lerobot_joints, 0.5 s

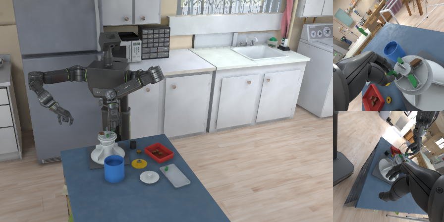R joints 97 48 -96 91 127 -70 -64, 505 -151 203, 0 0 -100, -17 98 0, 44, tips 13 11 105, 20 68 105, 6 68 105, -8 33 56, -18 33 50. L joints 123 35 -125 120 68 -74 109, 508 147 201, 0 1 -100, -92 -39 0, 7, tips 12 -29 104, 20 -48 105, 5 -48 105, -9 -35 47, -18 -35 42. Torso joints 764. Base. Camera 2196 637 1202, -89 -9 -45, -12 99 4
{"right_j1.pos": 96.6, "right_j2.pos": 47.8, "right_j3.pos": -96.4, "right_j4.pos": 90.5, "right_j5.pos": 127.1, "right_j6.pos": -69.8, "right_j7.pos": -64.0, "right_grip.pos": 55, "right_thumb_x.pos": 12.6, "right_thumb_y.pos": 11.1, "right_thumb_z.pos": 104.7, "right_index_x.pos": 19.8, "right_index_y.pos": 67.5, "right_index_z.pos": 105.1, "right_middle_x.pos": 5.8, "right_middle_y.pos": 68.0, "right_middle_z.pos": 105.4, "right_ring_x.pos": -8.4, "right_ring_y.pos": 33.4, "right_ring_z.pos": 55.7, "right_little_x.pos": -18.0, "right_little_y.pos": 32.8, "right_little_z.pos": 49.8, "left_j1.pos": 122.6, "left_j2.pos": 35.4, "left_j3.pos": -125.1, "left_j4.pos": 119.6, "left_j5.pos": 68.1, "left_j6.pos": -73.7, "left_j7.pos": 109.2, "left_grip.pos": 9, "left_thumb_x.pos": 12.3, "left_thumb_y.pos": -28.6, "left_thumb_z.pos": 103.7, "left_index_x.pos": 19.9, "left_index_y.pos": -48.0, "left_index_z.pos": 105.1, "left_middle_x.pos": 5.1, "left_middle_y.pos": -48.3, "left_middle_z.pos": 105.1, "left_ring_x.pos": -8.5, "left_ring_y.pos": -35.3, "left_ring_z.pos": 47.1, "left_little_x.pos": -18.4, "left_little_y.pos": -35.2, "left_little_z.pos": 42.4, "t1.pos": 763.6, "forward.pos": 0.0, "left.pos": 0.0, "turn_left.pos": 0.0}

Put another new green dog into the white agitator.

{"right_j1.pos": 96.6, "right_j2.pos": 47.8, "right_j3.pos": -96.4, "right_j4.pos": 90.6, "right_j5.pos": 127.1, "right_j6.pos": -69.8, "right_j7.pos": -64.1, "right_grip.pos": 54, "right_thumb_x.pos": 12.6, "right_thumb_y.pos": 11.5, "right_thumb_z.pos": 104.6, "right_index_x.pos": 19.8, "right_index_y.pos": 67.6, "right_index_z.pos": 105.1, "right_middle_x.pos": 5.8, "right_middle_y.pos": 68.0, "right_middle_z.pos": 105.4, "right_ring_x.pos": -8.4, "right_ring_y.pos": 33.3, "right_ring_z.pos": 55.7, "right_little_x.pos": -17.9, "right_little_y.pos": 32.9, "right_little_z.pos": 49.5, "left_j1.pos": 121.1, "left_j2.pos": 34.6, "left_j3.pos": -125.3, "left_j4.pos": 119.7, "left_j5.pos": 66.9, "left_j6.pos": -73.0, "left_j7.pos": 110.4, "left_grip.pos": 0, "left_thumb_x.pos": 14.5, "left_thumb_y.pos": -44.0, "left_thumb_z.pos": 97.6, "left_index_x.pos": 18.7, "left_index_y.pos": -40.2, "left_index_z.pos": 101.8, "left_middle_x.pos": 4.9, "left_middle_y.pos": -40.7, "left_middle_z.pos": 101.8, "left_ring_x.pos": -8.6, "left_ring_y.pos": -35.6, "left_ring_z.pos": 46.9, "left_little_x.pos": -18.1, "left_little_y.pos": -35.3, "left_little_z.pos": 42.2, "t1.pos": 763.7, "forward.pos": 0.0, "left.pos": 0.0, "turn_left.pos": 0.0}
